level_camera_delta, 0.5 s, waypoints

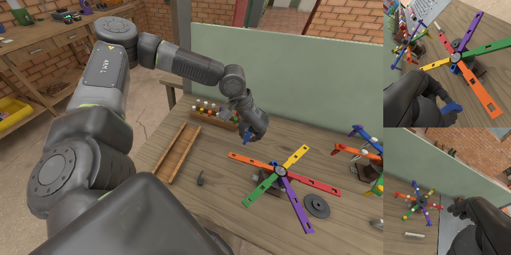R 494 80 11, 0 100 0, 71 0 71, 96, tips 15 -12 123, 21 106 124, 4 106 125, -13 107 122, -28 104 102. L 188 435 329, -2 100 9, -90 -6 43, 3, tips 15 -34 124, 17 -59 125, 7 -45 63, -11 -43 56, -22 -42 51. Base. Head 45 48. Camera 590, -1 75 66, 100 2 0

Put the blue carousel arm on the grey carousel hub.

R501499500500500500500 L579495442505446493497t503482494i502517493m500501500r500501500l501501501 B500500500 E499500
